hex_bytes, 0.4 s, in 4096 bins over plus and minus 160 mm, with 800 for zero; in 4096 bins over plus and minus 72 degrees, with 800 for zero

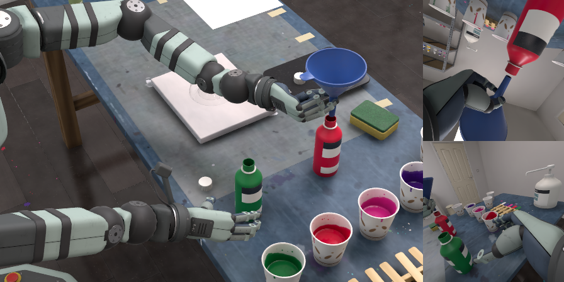R 9 961 835, 42 50 76, 87 0 -49, 78, tips 13 -6 104, 17 85 106, 4 85 106, -10 85 102. L 207 902 1066, 96 -26 10, -13 -7 99, 6, tips 14 -26 104, 13 -51 105, 5 -38 52, -9 -36 47. Camera 1104, -2 69 73, 100 3 0

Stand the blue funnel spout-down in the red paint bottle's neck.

80080080080080080006980080080080080080080080080080080080082E7967E88477F6902FFF800800800800800800800800800800800800
